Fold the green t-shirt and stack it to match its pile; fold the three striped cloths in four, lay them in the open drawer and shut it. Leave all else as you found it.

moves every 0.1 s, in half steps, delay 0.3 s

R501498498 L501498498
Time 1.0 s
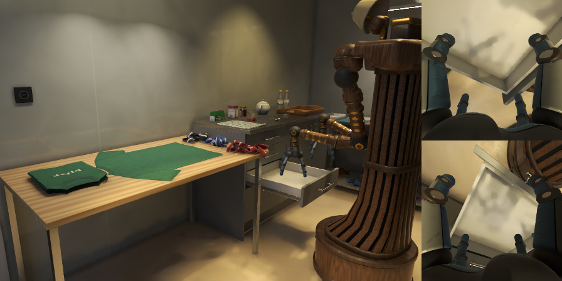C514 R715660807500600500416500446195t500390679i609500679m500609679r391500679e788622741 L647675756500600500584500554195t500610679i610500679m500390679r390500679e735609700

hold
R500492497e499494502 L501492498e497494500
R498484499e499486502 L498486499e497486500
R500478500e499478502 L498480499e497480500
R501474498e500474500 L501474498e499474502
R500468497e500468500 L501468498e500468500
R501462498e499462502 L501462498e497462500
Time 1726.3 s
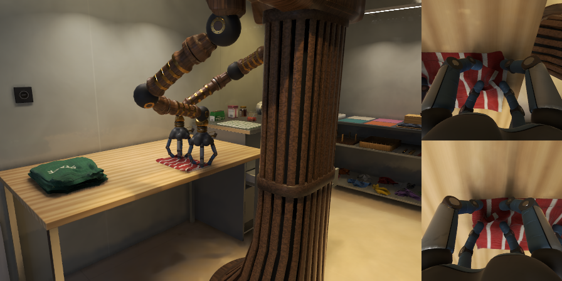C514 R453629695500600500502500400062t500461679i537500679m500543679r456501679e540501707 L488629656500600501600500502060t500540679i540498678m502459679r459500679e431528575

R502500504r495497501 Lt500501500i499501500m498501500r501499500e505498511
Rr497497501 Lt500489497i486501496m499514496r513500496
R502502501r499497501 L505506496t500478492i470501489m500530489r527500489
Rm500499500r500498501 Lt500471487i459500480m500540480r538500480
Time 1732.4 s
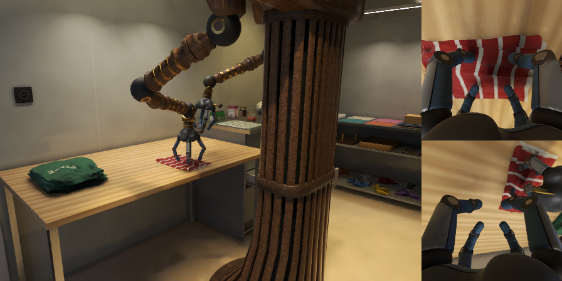C514 R487587712483597483404480481065t500458679i542500679m500542679r458500679e595476729 L469626667500600500600500501103t500561679i561500679m500438679r439500679e427522577

R505496493498504499500t500508497i489500496m500489496r511500496
Rt500500501i502500501m500502501r499500501
hold
Rt500495502i507500503r493500503
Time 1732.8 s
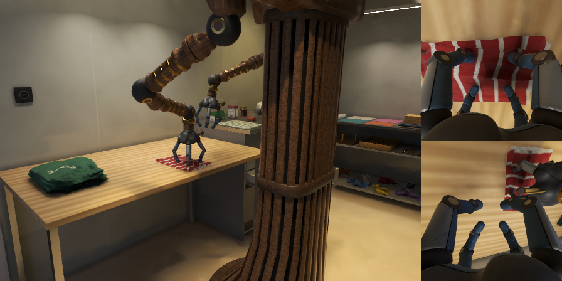C514 R494584710483597483402482500059t500460678i539500678m500539678r461500678e602473730 L469629667500600500600500501103t500561679i561500679m500438679r439500679e428523577

hold
R500498497
R498498496 L501498496
hold
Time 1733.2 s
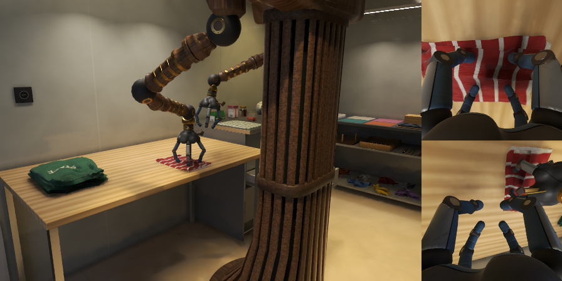C514 R494584710483597482402483500060t500460679i540500679m500540679r460500679e601473730 L469629667500600500600500501103t500561679i561500679m500438679r439500679e428523577

L500498497
hold
hold
L500502497
L500506497
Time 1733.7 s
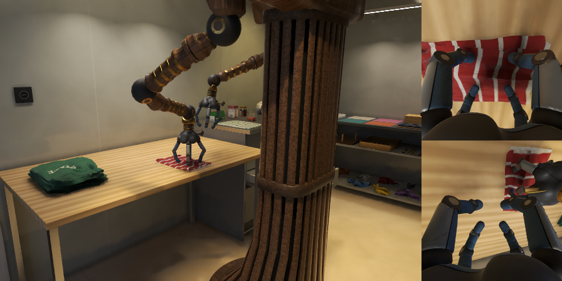C514 R493584710483597482402483500061t500459679i540500679m500540679r460500679e601473730 L469628667500600500600500501103t500561679i561500679m500438679r439500679e428523577

hold
L502502497r499500500
hold
hold
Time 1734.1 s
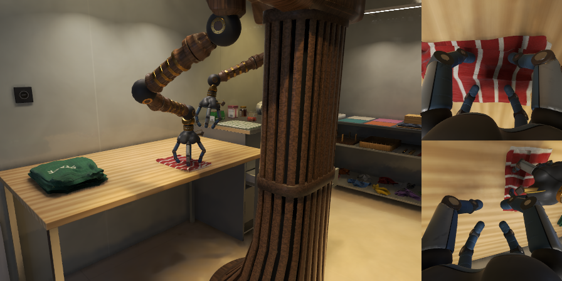C514 R494584710483597482402483500061t500459679i540500679m500540679r460500679e601473730 L469629667500600500600500501103t500561679i561500679m500438679r439500679e428524577

L500504497
Li501501500r499501500
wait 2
L502504497t500503500i504500500m500497500r497501500
L504504498t500504500i505500500r496500500
Lt500506500i507501500m499494499r494501500
L503504500r494501500
L503504500t500506500i508501501m500493500r492501500
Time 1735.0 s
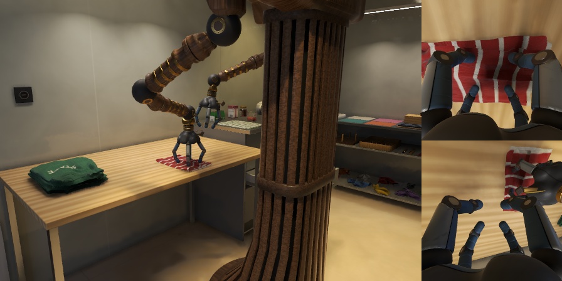C514 R493584710483597482402483500061t500459679i540500679m500540679r460500679e601474730 L469629667500600500600500501105t500563679i562500678m500438679r438500679e428524577

L506502499t500505500i508500501m500496500r492501500
Lt500506501i509500501m501495501r491501501
L503504500t500506500i509500500m501495500r495500500
L503504500t500506500i510500500m501493500r495500500
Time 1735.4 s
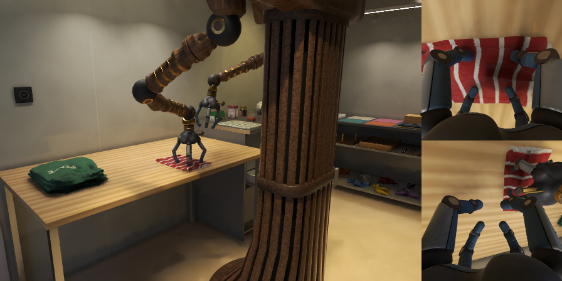C514 R493584710483597482402483500061t500459679i540500679m500540679r460500679e601474730 L469629667500600500600500501116t500568679i567500678m499433678r433500678e429524577

L503504500
Lt500502500m502494501r495501501
Li502500501m502499501r500502501
Lt500494500i491500500m502508500r508502500
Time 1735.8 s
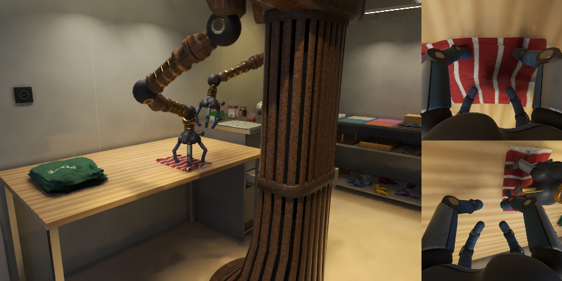C514 R494584710483597482402483500061t500459679i540500679m500540679r460500679e601474730 L470629668500600500600500501125t500575679i573500678m499430678r429499678e429524578

Lt500488499i483499499m502516498r516502498
Lt500484499i477499498m501521497r521501497
L502502497i485500498m500514498r514500498
L506502492t500492500i492500500m500507500r507500500
L509502487t500495500i497500501m500503501r502500501e502498504
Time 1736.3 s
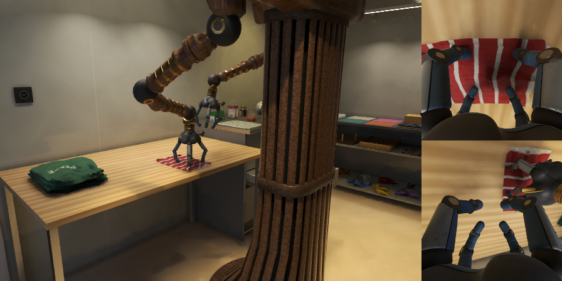C514 R493584710483597482402483500061t500459679i540500679m500540679r460500679e601474730 L470629668500600500600500501116t500571679i569500678m500435678r434500678e429524578

L513500482i499500501m500501501
L516502482t500498501r500500501
L514502483m500500501
L514502483
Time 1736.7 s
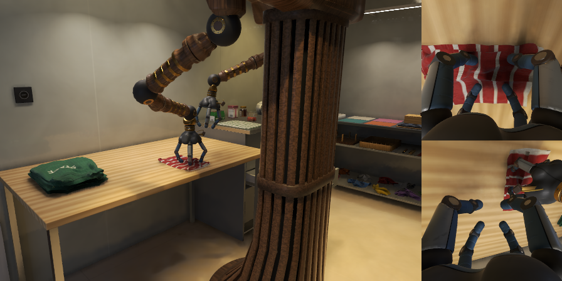C514 R493584710483597482402483500061t500459679i540500679m500540679r460500679e601473730 L471629667501600500600499501089t500558678i554500677m500449677r449500677e429524578

L516502482i499500501r500500501
L516502482t500501500
L514502483
L514502483
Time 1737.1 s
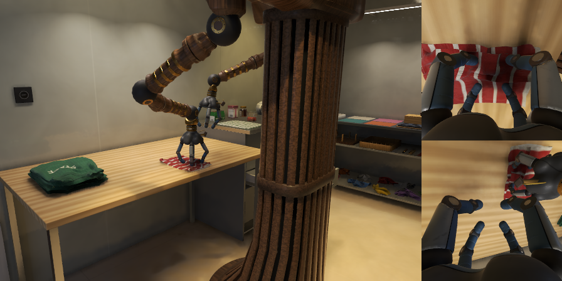C514 R493584710483597482402483500061t500459679i540500679m500540679r460500679e601473730 L474629664500600500600500501086t500555678i554500678m500449678r449500678e429525576

L516502482e500500503
L516502482
L514502483
L514502483
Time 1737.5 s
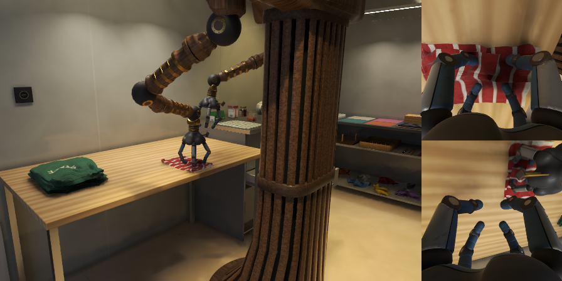C514 R493584710483597482402483500061t500459679i540500679m500540679r460500679e601473730 L477629661500600500600500501086t500555678i553499679m500449678r450500678e429526574

L514502483i500501500
L516502482
L516502482
L514502483
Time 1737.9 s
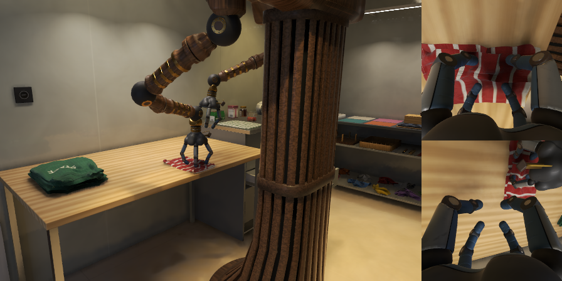C514 R493584710483597482402483500061t500459679i540500679m500540679r460500679e601473730 L480629658500600500600500501086t500555678i553499679m500449678r450500678e428526573

L514502483
L516502482e502500504
L516502482
L516502484
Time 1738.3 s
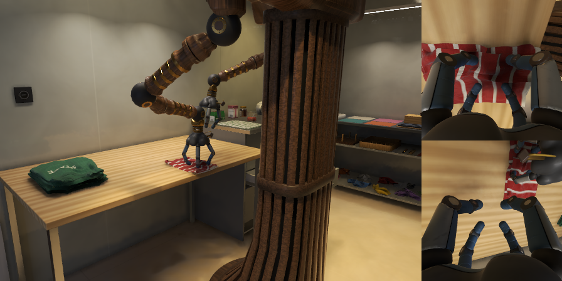C514 R493584710483597482402483500061t500459679i540500679m500540679r460500679e601473730 L482629656500600500600500501086t500555678i553500679m500449678r450500678e428527572

L516502484
L514502483
L510502485
hold
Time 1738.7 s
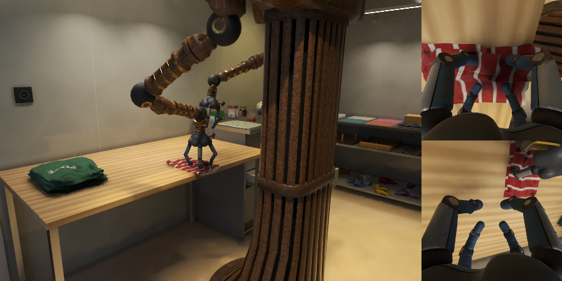C514 R493584710483597482402483500061t500459679i540500679m500540679r460500679e601473730 L486629653500600500600500501086t500555678i553500679m500449678r450500678e428528571

hold
hold
hold
hold
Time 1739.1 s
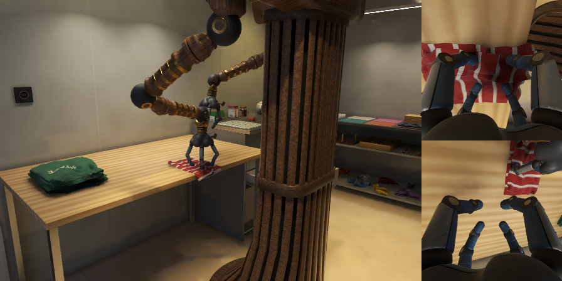C514 R494584710483597482402483500061t500459679i540500679m500540679r460500679e601473730 L488629651500600500600500501086t500555678i553500679m500449678r450500678e428528570

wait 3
L505502493
L507502490i501500500m500499500r497500500
L508502489t500505501i506500501m500493501r492500501
L508502489t500502501i504500501m500494501r493500501
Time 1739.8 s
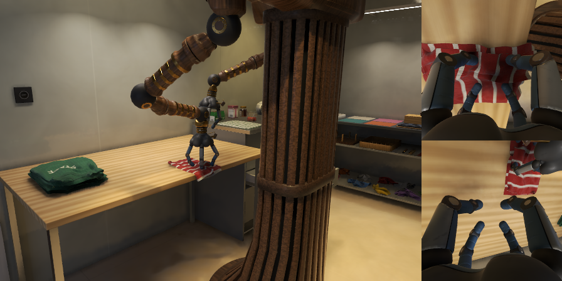C514 R493584710483597482402483500061t500459679i540500679m500540679r460500679e601473730 L488629651500600500600500501086t500555678i553500679m500449678r450500678e428528570

L508502489t500507501i508501501m500489501r489501501
L508502489t500503500i504501500m500494500r493501500
L508504489t500503500i504501499m499494499r493501500
L507504490t500501500
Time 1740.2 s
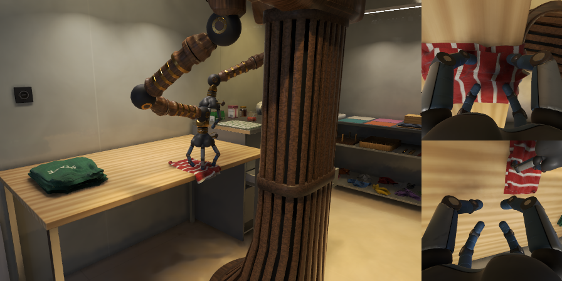C514 R493584710483597482402483500061t500459679i540500679m500540679r460500679e601473730 L489629649500600500600500501093t500558679i557499679m500444679r445499678e429529569

L506502492i501501500r496501501
Lm500500501r499500501
Lt500496500i494500500m500507500r506500500
Lt500491498i487500498m500514498r513500498
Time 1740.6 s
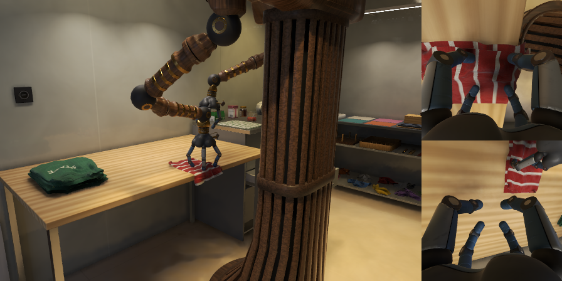C514 R493584710483597482402483500061t500459679i540500679m500540679r460500679e601473730 L491629648500600500600500501102t500560679i561500678m500438678r439500678e429530569

Lt500487497i482500496m500518496r518500496
Lt500490498i487500497m500512497r513500497
R503500490 L500496497t500496500i496500500m500504500r504500500e499494509
R508504471 L500482497t500499501i501500502r499500502e494488508
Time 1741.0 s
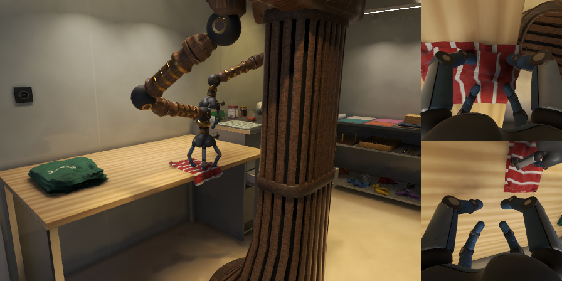C514 R494584710483597482402483500061t500459679i540500679m500540679r460500679e601474730 L491629647500600500600500501089t500555678i554500678m500446678r446500678e429530569

R514508456 L501468498i503500502m500497502r497500502e491486506
R517508451 L501464498t500507502i509500502m500491502r490500502
R517508451 L498464496500504500500
R512506459e493502500 L491466491500518500500t500509501i509500501m500491501r490500501
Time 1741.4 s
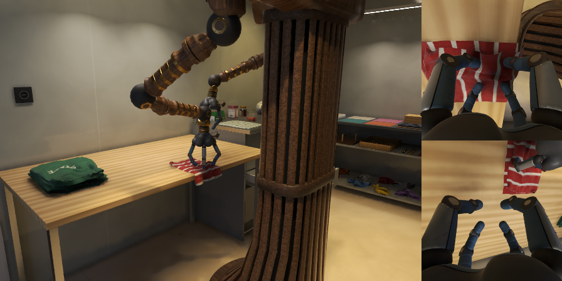C514 R495585706483597482402483500061t500459679i540500679m500540679r460500679e601474730 L491627647500600500600500501075t500548677i547500677m500453677r454500677e428529569

R507504466501500498500 L485468487500530500500t500503501i504500501m500496501r496500501
R508504469 L483470486500532500500t500501500
R509506467501500498500 L483470486500532500500t500499500i499500500m500501500r501500500e478460504
R509504467 L484470484498534499500t500495498i492500498m500508498r508500498e477456505
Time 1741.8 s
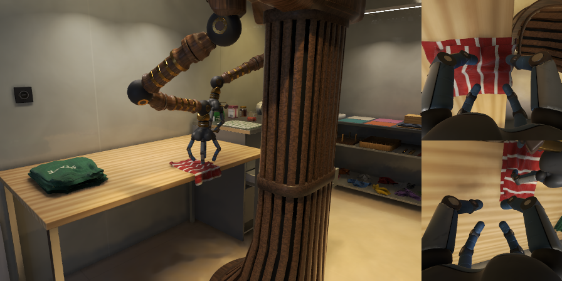C514 R498587698483597483402483500061t500459679i540500679m500540679r460500679e602474729 L490620647500600500600500495090t500555679i555500678m500445678r445500678e425525569

R509504470 L483470486497534500500t500497500i496500500m500503500r504500500e479458502
R509504470501500498500 L485470487500532500500t500495499i493500499m500507499r507500499e480460501
R508504469 L485470487500532500500t500501501i501500501m500499501r499500501
R509504467501498498500 L484470484500534500500t500499500i498500500m500502500r502500500
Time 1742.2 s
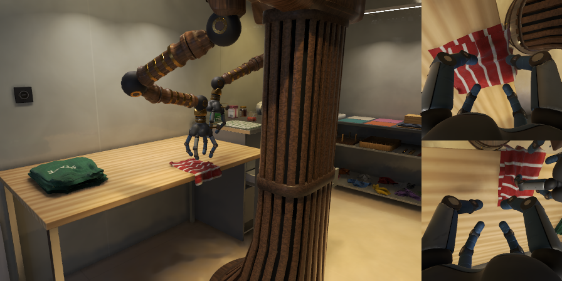C514 R500589691484597483401484500061t500459679i540500679m500540679r460500679e601474729 L486613644500600500594500466087t500554678i553500678m500447678r447500678e419515569

R508504469 L483468486500534500500t500493499i490500498m500509498r510500498
R508504469501500498500 L483470486498532499500t500497500i499500500m500501500r502500500
R508502469 L483472486500532500500t500496499i494500499m500506499r506500499
R507502473 L487480484503530500500t500501501i503500501m500497501r497500501e484464488
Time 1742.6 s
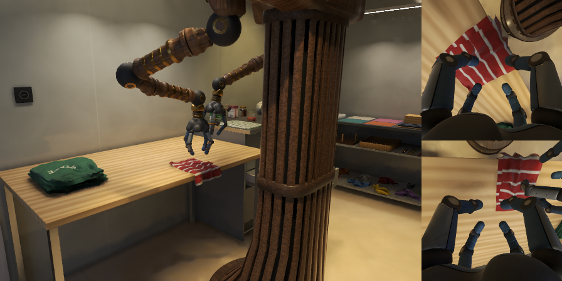C514 R502590684485598484401485500061t500459679i540500679m500540679r460500679e600476729 L483606641500600500582501443084t500552679i551500679m500449678r449500679e415507568

R505504476501500498500 L487488484504528498500t500501501r498500501e484470484
R505504479 L487490484505528496500t500497500i496500500m500503500r504500500e485476477
R505504479 L487490484507528497500t500498501i499500501m500501501r501500501e484476474
R505502479503500500500 L484490484507528497500t500495499i494500499m500506499r506500499
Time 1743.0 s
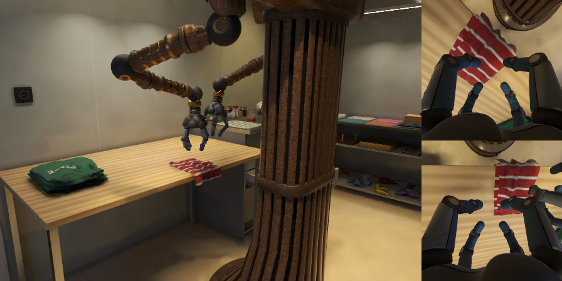C514 R503591678486598485401485500061t500459679i540500679m500540679r460500679e599477729 L479601638500600502566501425075t500548678i546500678m500453678r454500678e411498566

R507504480 L486490482505528496500t500500501i501500501m500499501r499500501
R507504480e488502499 L487488484505528496500t500499500m500500501
R504504481501500498500 L487488484506528499500i501500500r499500500
R504502481 L487490484506528499500t500496499i494500499m500505499r506500499
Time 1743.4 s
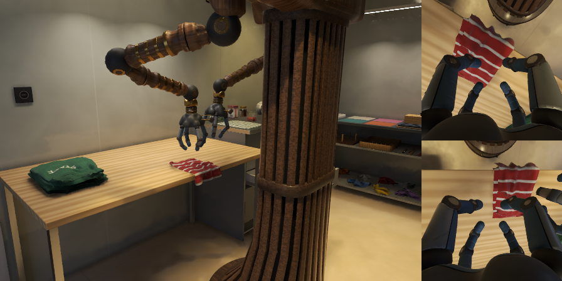C514 R504592674486598486401486499061t500459679i540500679m500540679r460500679e597479729 L476599635504600506547504412070t500545679i544500678m500456678r456500678e408493560

R505502479 L486492485507528497500t500497500i498500500m500503500r502500500
R507502480 L486490485507528497500t500496499i495500499m500506498r506500499
R507504480501500498500 L487488484505528496500t500500501i501500500m501500500r499500500e491470479
R505504479 L487488484505528496500t500498499i497500499m500503499r503500499e493468483
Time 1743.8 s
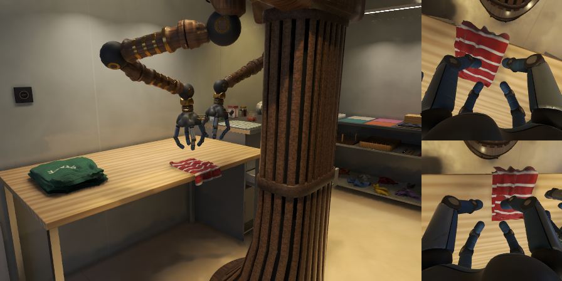C514 R505593670487598487401487500061t500459679i540500679m500540679r460500679e595479729 L473597632507599509527507404067t500544679i542500678m500456679r458500678e405487555

R504504481 L490492486504524498500t500500501i501500501m500499501r499500501e493474485
L494496491503512500500e495486489
L500498497
L500498500500500500500r499500500
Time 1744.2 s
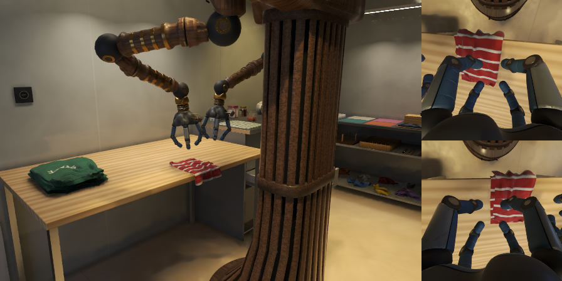C514 R506594666488598487401487499061t500459679i540500679m500540679r460500679e594481729 L470595629511599512505511401063t500542678i541500678m500459678r460500678e403481549

hold
hold
hold
R487508491504500498500t500499500i501500500m500501500r499500500 L495498489501500498500
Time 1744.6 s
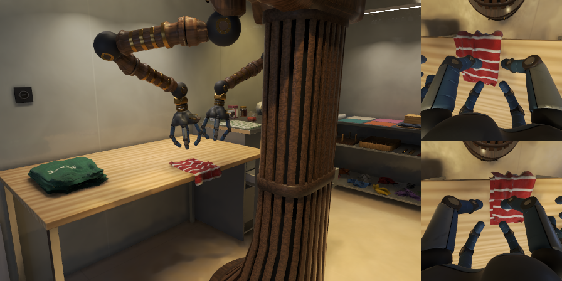C514 R506594666488598487401487499061t500459679i540500679m500540679r460500679e593482728 L470594628512599512502512401064t500542679i542500679m500458679r459500679e402479547

R472518485506500495500t500498500i503500500m500503500r497500500 L489496485
R466522483506500495500 L484494481504500498500
R464520485506500495500t500498500i503500500m500503500r497500500 L484496481
R467520484506500495500t500498500e436516487 L487496481501500498500
R467520484505500496500t500497500i502500500m500502500r498500500e439512486 L488494482501500498500
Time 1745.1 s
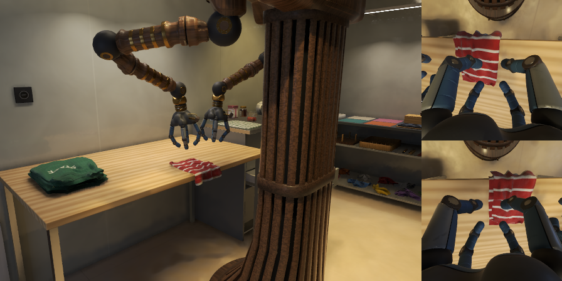C514 R504596665489599489401489499062t500459679i541500679m500541679r459500679e587484728 L469594627512598512502512401064t500542679i542500679m500458679r458500679e402478545

R467520484505500496500t500498500i502500500r498500500 L487494484502500497500
R467520484505500496500t500498500i503500500m500503500r497500500 L486496482
R467520484506500495500i502500500r498500500 L486496482501500498500
R469520485506500495500t500498500i502500500m500503500r498500500 L486496482504500498500e501488478
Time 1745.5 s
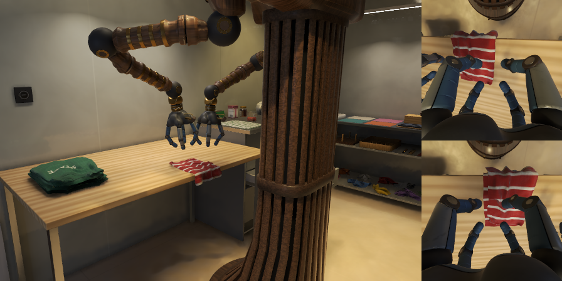C514 R495602661494600493400494499069t500456679i544500679m500544679r456500679e574488725 L465593623514598515502514401064t500542679i542500679m500458679r458500679e401476538

R469522485505500496500t500498500 L486496482e499486474
R469522485505500496500t500498500i502500500r498500500 L487494484501500498500
R475528490 L490494486
R485536494t500499500m500501500e476522483 L492496487
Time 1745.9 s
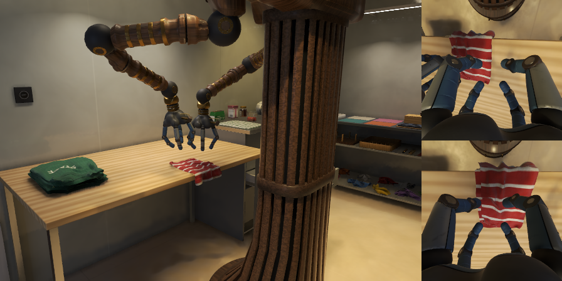C514 R488606658498600498400498499073t500454679i547500679m500547679r453500679e561492720 L461592620516597516503516401064t500542679i542500679m500458679r458500679e401474531

R489540495 L491496489
R489540495t500499500i501500500r499500500 L491496489
R487540494 L492496487
R487538494t500499500i501500500m500501500r499500500 L492496487t500501500i501500500m500499500r499500500
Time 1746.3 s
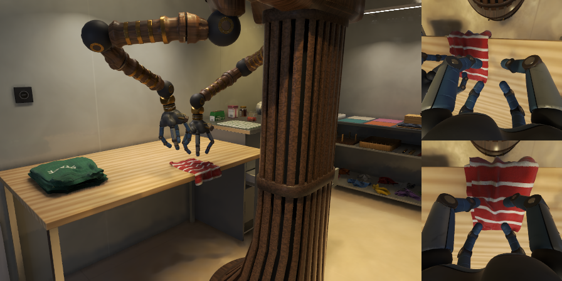C514 R482613656501600500400501499077t500452679i548500679m500548679r452500679e553496716 L458592616517597517503517401064t500542679i542500679m500458679r458500679e401472526

R487538494 L491496489
R489536495e483520483 L493496490
R494522498 L497498493
hold
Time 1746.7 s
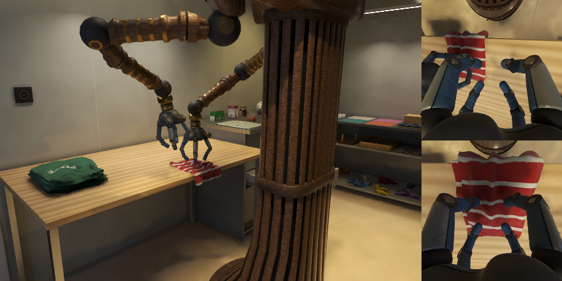C514 R479623655500600500400500499078t500451679i549500679m500549679r451500679e550503712 L455591614517597517503517401064t500542679i542500679m500458679r458500679e401470522

R504498501 L503498500
hold
hold
hold
